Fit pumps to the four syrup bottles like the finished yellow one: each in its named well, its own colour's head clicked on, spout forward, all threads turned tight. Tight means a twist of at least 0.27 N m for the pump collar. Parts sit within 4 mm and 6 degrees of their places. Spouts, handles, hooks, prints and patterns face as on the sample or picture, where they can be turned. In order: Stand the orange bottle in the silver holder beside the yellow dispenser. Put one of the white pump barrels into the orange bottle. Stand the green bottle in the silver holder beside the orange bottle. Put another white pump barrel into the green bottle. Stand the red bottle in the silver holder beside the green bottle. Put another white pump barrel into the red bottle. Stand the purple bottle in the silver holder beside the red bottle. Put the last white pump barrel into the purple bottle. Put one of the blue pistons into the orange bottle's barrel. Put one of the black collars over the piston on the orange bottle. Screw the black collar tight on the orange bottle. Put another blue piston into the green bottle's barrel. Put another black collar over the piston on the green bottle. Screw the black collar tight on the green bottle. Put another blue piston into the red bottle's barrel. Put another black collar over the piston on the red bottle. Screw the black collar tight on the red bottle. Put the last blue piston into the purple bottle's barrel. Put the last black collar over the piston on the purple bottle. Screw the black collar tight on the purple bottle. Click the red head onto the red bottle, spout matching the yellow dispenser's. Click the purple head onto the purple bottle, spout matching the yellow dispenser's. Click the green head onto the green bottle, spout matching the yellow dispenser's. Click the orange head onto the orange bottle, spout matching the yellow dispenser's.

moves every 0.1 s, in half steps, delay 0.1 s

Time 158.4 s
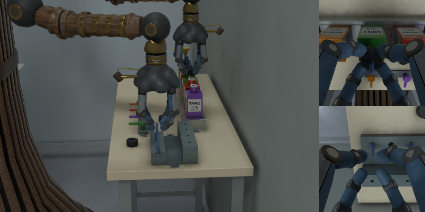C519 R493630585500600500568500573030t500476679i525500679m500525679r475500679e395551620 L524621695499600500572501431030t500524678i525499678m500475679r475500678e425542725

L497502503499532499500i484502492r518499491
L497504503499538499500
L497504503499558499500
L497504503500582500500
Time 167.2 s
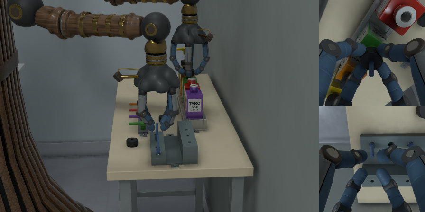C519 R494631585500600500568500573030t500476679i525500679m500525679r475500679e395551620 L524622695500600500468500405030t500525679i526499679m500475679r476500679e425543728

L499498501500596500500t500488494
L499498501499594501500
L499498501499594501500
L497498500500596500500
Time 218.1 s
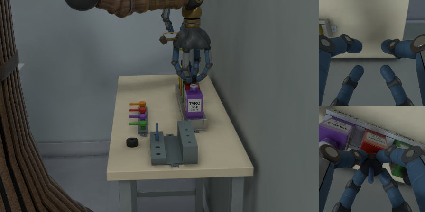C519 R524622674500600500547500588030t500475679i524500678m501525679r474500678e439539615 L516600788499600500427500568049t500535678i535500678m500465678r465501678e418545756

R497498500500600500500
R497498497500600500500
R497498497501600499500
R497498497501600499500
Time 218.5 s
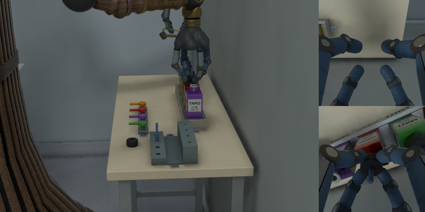C519 R525622674500600500595500531030t500475679i524500678m501525679r474500679e436540619 L516600788499600500427500569049t500535678i535500678m500465678r465501678e418545756

R496498498500600500500
R497498497500602500500
R499498499500602500500i484501492m498482491r517498491e501498510
R499498499500600500500
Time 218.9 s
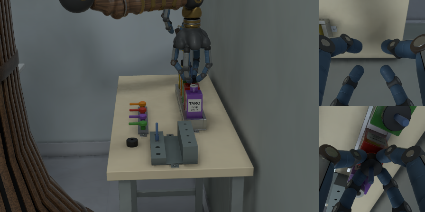C519 R524622674500600500589500455030t500475679i524500678m501525679r474500679e433541623 L516600788499600500427500568049t500535678i535500678m500465678r465501678e418545756

R497498497500600500500
R497498497501600499500
R497498497501598499500
R497498497500596500500
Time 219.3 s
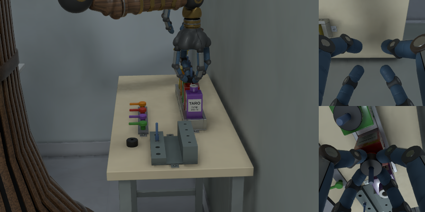C519 R525622674500600501525501403030t500475679i524500678m500525679r474500678e431542626 L516600788499600500427500569049t500535678i535500678m500465678r465501678e418545756

R499498499500594500500
R499498499499586499500
R497498497499552499500
hold
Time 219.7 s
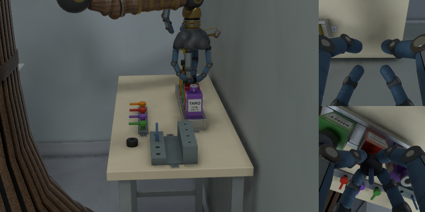C519 R525622674500600500469500405030t500475679i524500678m500525679r474500678e431542628 L516600788499600500427500568049t500535678i535500678m500465678r465501678e418545756

R497498497
hold
R497498497500500500500t500508496i489500495m499487494r512499494
R497496497t500502499i497500499m500496499r504500499
Rt500499500i501500500m500501500r499500500
R497496497t500499500i501500500m500501500r499500500
R497494497t500498499i502500499m500502499r498500499
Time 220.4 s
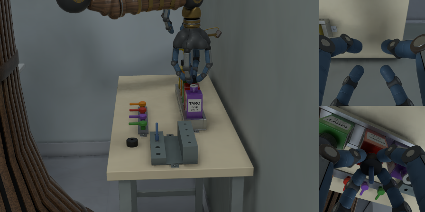C519 R525622674501600500467500406033t500473679i526500679m500526679r473500679e430543628 L516600788499600500427500569049t500535678i535500678m500465678r465501678e418545756

Rt500498499i502500499m500502499r498500499
R499494499500490500500t500496500i505500500m500505500r495500500
R497492500500454500500t500496500r497500500e513494491
R496492498500418500500t500497500
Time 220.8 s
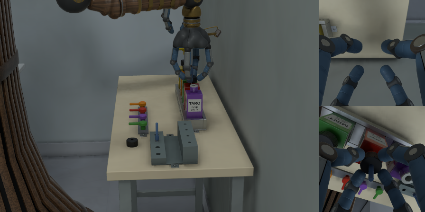C519 R525621674501600500474500403040t500470679i529500678m500529679r469500678e430542628 L516600788499600500427500569049t500535678i535500678m500465678r465501678e418545756

R497494497500402500500t500499500i502500500r499500500
R499494499500400500500
R499492499500402500500
R497494497500402500500
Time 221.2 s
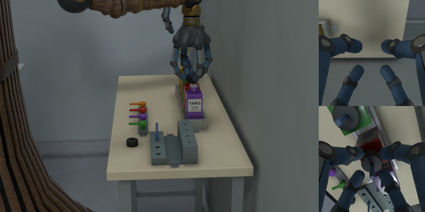C519 R524620674501600500545500411044t500468679i532500679m500531679r468500678e431542625 L516600788499600500427500569049t500535678i535500678m500465678r465501678e418545756

R499498499500400500500
R500498497500400500500e521492484
R497498497500402500500
R497498497500402500500
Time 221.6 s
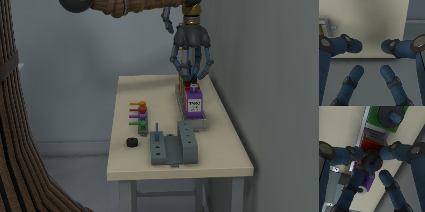C519 R525619674501600500594499467044t500468679i532500679m500531679r468500679e433541622 L516600788499600500427500568049t500535678i535500678m500465678r465501678e418545756

R496498498500402500500
R497498497499402501500
R499498499499400501500e525488480
R499498499500400500500
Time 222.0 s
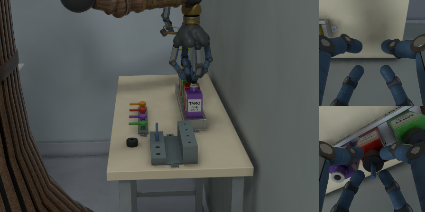C519 R524619674500600500591500541044t500468679i532500679m500531679r468500679e435541619 L516600788499600500427500569049t500535678i535500678m500465678r465501678e418545756

R497500497500402500500
R499498499500402500500
R499498499500400500500
R496498498501398501500e527482476
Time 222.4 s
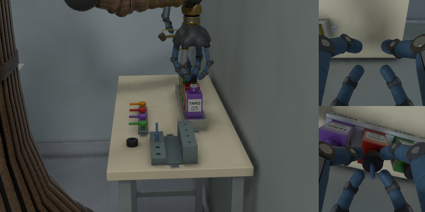C519 R524620674500600500538500592044t500468679i532500679m500531679r468500679e438539615 L516600788499600500427500569049t500535678i535500678m500465678r465501678e418545756

R497498497500396500500
R499498496500396500500
R499498499500396500500
R497498500500396500500
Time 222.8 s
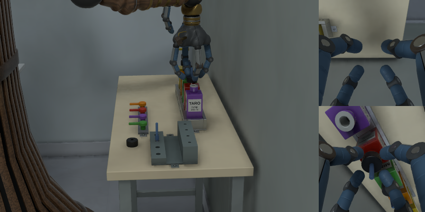C519 R524620674500600500461500592044t500468679i532500679m500531679r468500679e443536610 L516600788499600500427500568049t500535678i535500678m500465678r465501678e418545756

R496498498501398501500
R497502497501398501500e537472475
R499506499500396500500
R497508497500396500500
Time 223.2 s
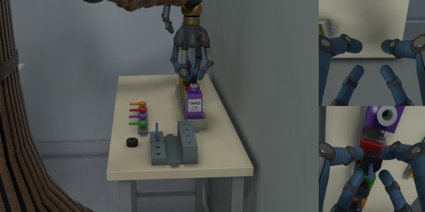C519 R524620674500600500407500536044t500468679i532500679m500531679r468500679e448532604 L516600788499600500427500568049t500535678i535500678m500465678r465501678e418544756

R497508497501404501500
R499504499503442500500
R499500499501480499500
R496498498500498500500
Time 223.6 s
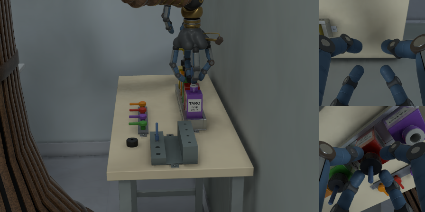C519 R524622674500600500402500481044t500468679i532500679m500531679r468500679e454527600 L516600788499600500427500569049t500535678i535500678m500465678r465501678e418544756

R496498498
Rt500503500i498500500m500496500r502500500
Rt500505500i496500500m500494500r504500500
Rt500505500i496500500
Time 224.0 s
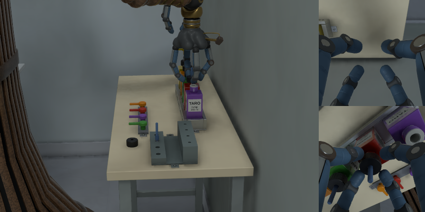C519 R524622674500600500402500481041t500469679i531500679m500530679r468500679e454527600 L516600788499600500427500568049t500535678i535500678m500465678r465501678e418544756

Rt500505500i495500500m500494499r504500500
Rt500500499i495500500m500494499r504500500
Rt500499499m500494499r504500500
Ri495500500m500499500r500501500
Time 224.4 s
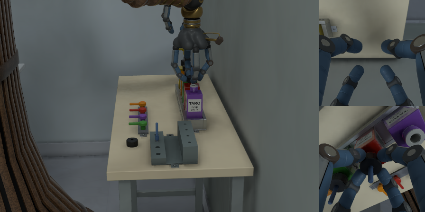C519 R524622674500600500402500481033t500472679i526500679m500525679r472500679e454527600 L516600788499600500427500569049t500535678i535500678m500465678r465501678e418544756

Rt500505499i497500498m500496498r504501498
Rt500509497i490501495m500489494r511501495
Rt500512495i485501491m500484491r516500492
R499498499500506500500t500509496i488500494m500487493r513500494
R499498499500544500500r512500494
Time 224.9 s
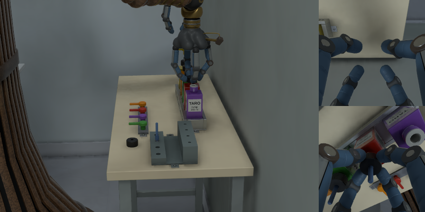C519 R524622674500600500402500482031t500473678i524500678m500523679r474500678e454527600 L516600788499600500427500568049t500535678i535500678m500465678r465501678e418544756

R499498499500586500500
R497498497500604500500t500509496i488501494m499486493
R496498498499604499500t500510495i486501493m499485492r514500493
R496498498499604499500t500512494i485501492m499483491r516500492
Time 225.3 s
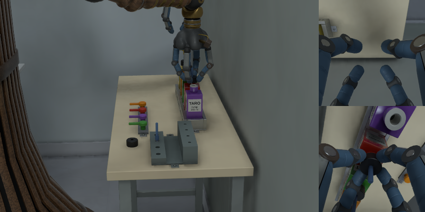C519 R524622674499600500410499543031t500473678i524499678m501523679r474500678e449531604 L516600788499600500427500568049t500535678i535500678m500465678r465501678e418544756

R499498499500606500500i484501491m499482490e483514523
R499498499500606500500i484501492
R497498497500606500500r516499492
R496498498500604500500
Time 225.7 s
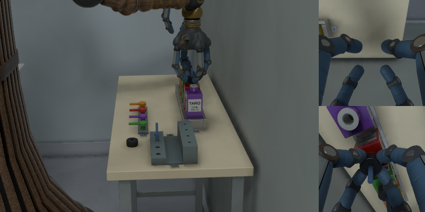C519 R524622674500600501469499595030t500473678i524500678m501523678r474500678e444536609 L516600788499600500427500568049t500535678i535500678m500465678r465501678e418545756

R497498497499600499500
R497498497497600500500
R497498500499600501500t500512494m499483491
R499500499500600500500e496502517
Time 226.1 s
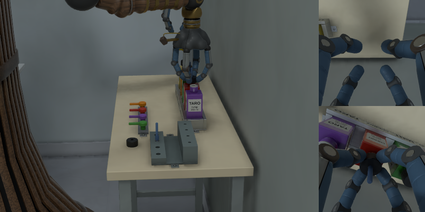C519 R524622674500600500545500589030t500473678i524500678m501523678r474500678e439539615 L516600788499600500427500568049t500535678i535500678m500465678r465501678e418545756

R497500497500600500500
R496498498500600500500
R497498497500600500500
R497500497500600500500
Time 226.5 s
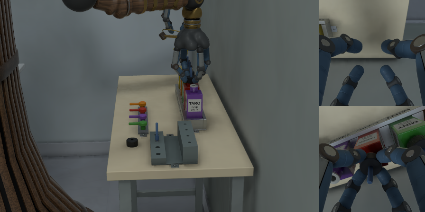C519 R524622674500600501597500524030t500473678i524500678m501523678r474500678e435540620 L516600788499600500427500569049t500535678i535500678m500465678r465501678e418545756

R496500498500600500500
R496498498500602500500
R497498497500602500500
R497500497499600501500e504498510
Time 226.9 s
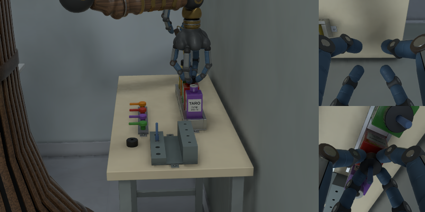C519 R524622674500600501586500450030t500473678i524500678m501523678r474500678e433542623 L516600788499600500427500568049t500535678i535500678m500465678r465501678e418545756

R497498497499596501500
R497498497500596500500
R497498500500596500500
R497498500500596500500
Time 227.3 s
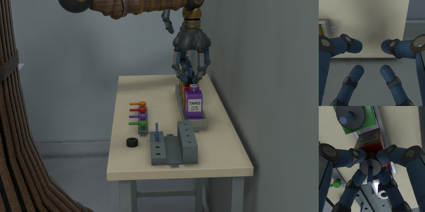C519 R524623674500600500538500408030t500473678i524500678m501523678r474500678e432542625 L516600788499600500427500569049t500535678i535500678m500465678r465501678e418545756

R497498497500596500500t500513494i485502493r516500492
R497498497499592499500
R497498500499562499500
R497498500500524500500
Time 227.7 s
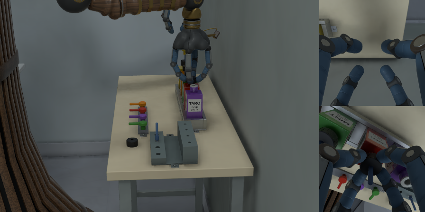C519 R524623674500600500471500404030t500474678i524500678m501524678r474500678e431542628 L516600788499600500427500569049t500535678i535500678m500465678r465501678e418545756

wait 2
R497498497500500500500t500508496i491501495m500490495r510500495
R497496497t500501499i498500499m500498499r502500499
Rt500499500i501500500m500501500r499500500
R497494497t500498500i501500500m500501500r498500500
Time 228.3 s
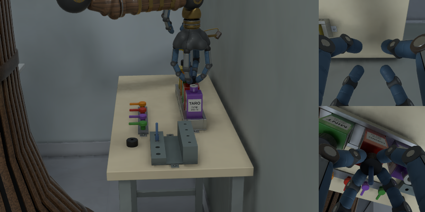C519 R524623674500600500466500406031t500473678i525500678m501524679r474501678e430542628 L516600788499600500427500569049t500535678i535500678m500465678r465501678e418545756

Rt500498500i502500500m500502500r498500500
R499492499500494500500t500498500i502500500r498500500
R499492499500458500500t500497500i503500500m500503500r497500500
R497492497500420500500t500498500i503500499r498500500e515494487
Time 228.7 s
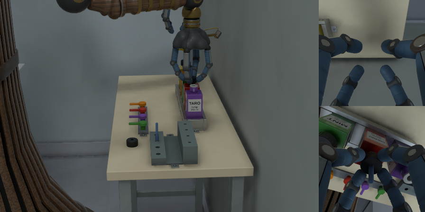C519 R524622674500600500468500405036t500471679i528500679m501526679r471501679e430542628 L516600788499600500427500568049t500535678i535500678m500465678r465501678e418545756

R497494497500404500500t500499500i502500500e516494482
R497492497500400500500i500500499
R499494499501400501500i501500500m500503500
R499496499501400501500i501500500m499503500r499500500
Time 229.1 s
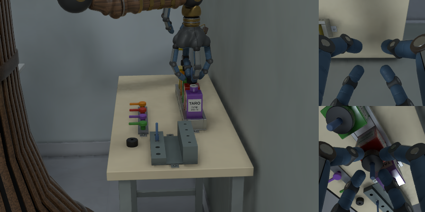C519 R524620674500600500534499406040t500469679i530500678m501529679r469501679e432542625 L516600788499600500427500568049t500535678i535500678m500465678r465501678e418545756

R499498499500400500500
R497498497500402500500t500499500
R497498497500402500500i501500500r499499500
R497498497500400500500
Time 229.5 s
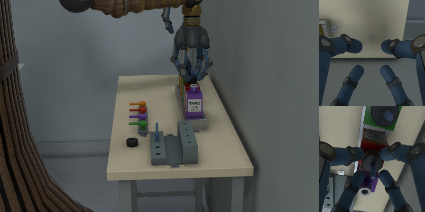C519 R524620674500600500590500456043t500469679i531500678m500532679r469501679e433541623 L516600788499600500427500569049t500535678i535500678m500465678r465501678e418545756

R497498497500400500500e521490481
R499498499501402501500
R500498497501402501500
R499500499500402500500
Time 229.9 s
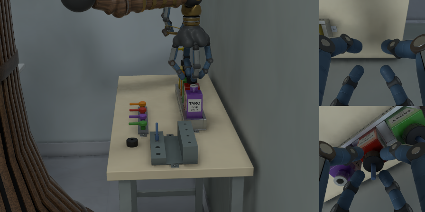C519 R524620674500600500592500538044t500468679i532500678m500532679r468500679e436540618 L516600788499600500427500568049t500535678i535500678m500465678r465501678e418544756

R497500497500402500500
R497498497500400500500
R499498499501398499500e525488477
R499498499501398501500
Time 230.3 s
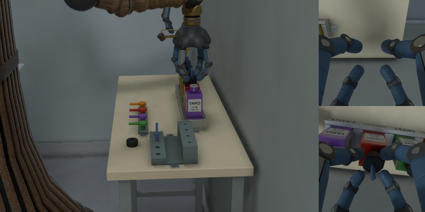C519 R524620674500600500549500587044t500468679i532500678m500532679r468500679e438539616 L516600788499600500427500569049t500535678i535500678m500465678r465501678e418545756

R499498496500398500500
R497498497500396500500
R496498498500396500500
R496498498501396501500
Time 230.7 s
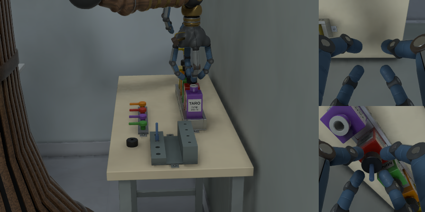C519 R524620674500600500472500596044t500468679i532500678m500532679r468500679e442536610 L516600788499600500427500569049t500535678i535500678m500465678r465501678e418545756

R499498499501396501500e535474473
R500500497500398500500
R499504499501398499500
R497508497503396500500
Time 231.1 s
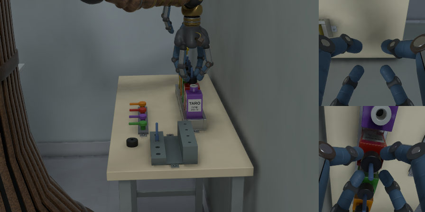C519 R524621674500600499412500547044t500468679i532500678m500532679r468500679e448532605 L516600788499600500427500568049t500535678i535500678m500465678r465501678e418545756

R497510497500400500500
R497506497500436500500
hold
hold
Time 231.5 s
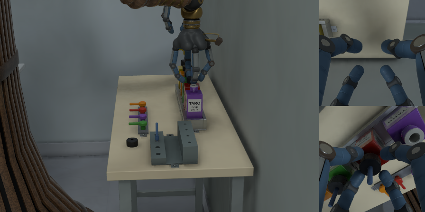C519 R524623674500600500402500482044t500468679i532500678m500532679r468500679e453528601 L516600788499600500427500568049t500535678i535500678m500465678r465501678e418545756

R497498500
hold
R499498499500500500500
Rt500505500i496500500m500494499r504500500
hold
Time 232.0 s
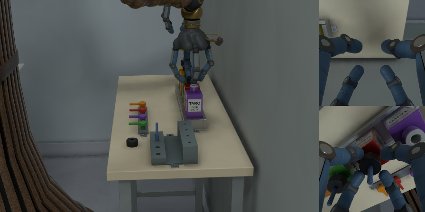C519 R524623674500600500402500481044t500468679i532500678m500532679r468500679e453528601 L516600788499600500427500568049t500535678i535500678m500465678r465501678e418545756

Rm500495500r505500500
Rt500502500i496500500m500496500r505500500
Rt500499500i496500500m500496500r502500500
Ri496500500m500495500r499500500
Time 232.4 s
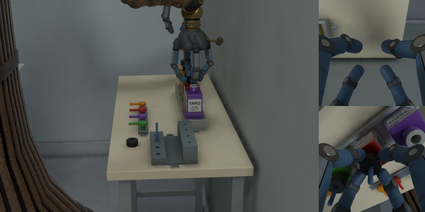C519 R524623674500600500402500481034t500472679i527500679m500526679r472500679e454528601 L516600788499600500427500568049t500535678i535500678m500465678r465501678e418545756

Ri496500501m500499500
Rt500501500i500499500m500499500r502500500
Rt500506497i493500496m500491495r510500496
Rt500511495i486500492m500484492r517500492
R499500499500518500500t500511495i485500492m500484492r517500492
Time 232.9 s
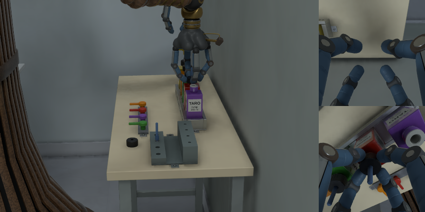C519 R524623674500600500402500481032t500472679i524500678m500524679r473500679e454528601 L516600788499600500427500569049t500535678i535500678m500465678r465501678e418545756

R499498499500558500500
R497498500500590500500m500485492
R496500498500600500500t500511494i484500491m499483490r518500491
R496498498499600499500t500513494i481501490m499480489r520500490e480516523
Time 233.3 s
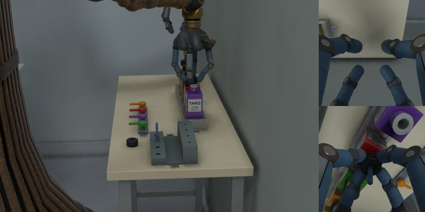C519 R524623674499600500404499529031t500473678i524500678m500523678r474500679e450531604 L516600788499600500427500568049t500535678i535500678m500465678r465501678e418545756

R497498497499600499500t500514493i480501489m499479488r521500488
R499498499500600500500
R497500497500600500500r521499489
R497498497499600499500
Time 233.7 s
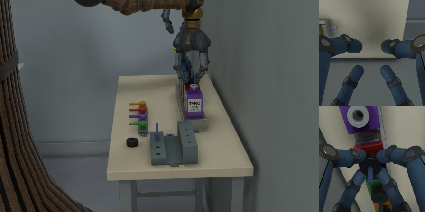C519 R524623674499600501452499587030t500473678i524500678m501523678r474500678e444535609 L516600788499600500427500568049t500535678i535500678m500465678r465501678e418545756

R499498499499600499500
R499500499500600500500
R497498497500600500500
R496498498500600500500e495504518
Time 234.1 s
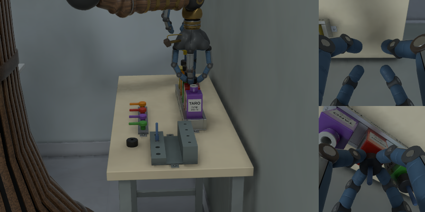C519 R525623674500600501526500597030t500473678i524500678m500523678r474500678e440538614 L516600788499600500427500568049t500535678i535500678m500465678r465501678e418545756

R496500498500600500500
R497500497500600500500
R497500497499600501500
R497500497499600501500
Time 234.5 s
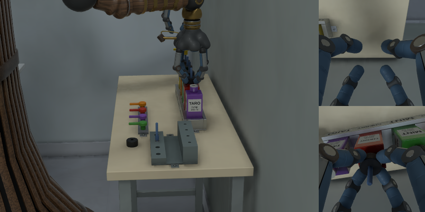C519 R524623674500600501586500552030t500473678i524500678m500523678r474500678e436540618 L516600788499600500427500569049t500535678i535500678m500465678r465501678e418545756

R496500498499600499500
R496500498499600499500
R497500497500600500500
R497500497500590500500e504498507
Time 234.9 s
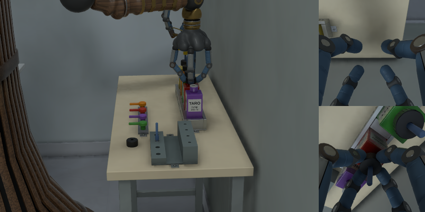C519 R524623674500600500597500478030t500473678i524500678m500523678r474500678e434541622 L516600788499600500427500568049t500535678i535500678m500465678r465501678e418545756

R497498497500568500500
R497498497500550500500
R496498498500544500500
R496498498500544500500
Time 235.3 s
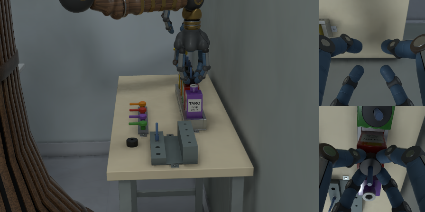C519 R525623674500600500575500434030t500473678i524500678m500523678r474500678e433541623 L516600788499600500427500569049t500535678i535500678m500465678r465501678e418545756

R497498497500544500500
R497498497500544500500
R497498497500546500500
R497498497500546500500i481502490m498480489r521498489
